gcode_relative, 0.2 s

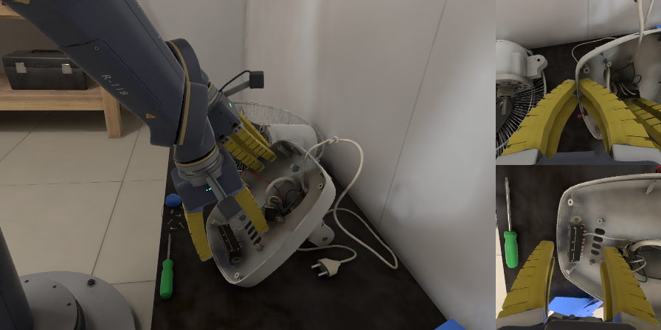R 480 -32 61, 33 9 -94, 91 23 34, 81. L 546 93 146, 71 6 -70, 6 -100 -2, 0. Camera 449 -473 432, 10 88 -46, 99 -8 5

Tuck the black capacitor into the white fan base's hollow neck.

T1 G91 G1 X9.0 Y2.8 Z12.6 A0.0 B0.0 C0.0 S80.8
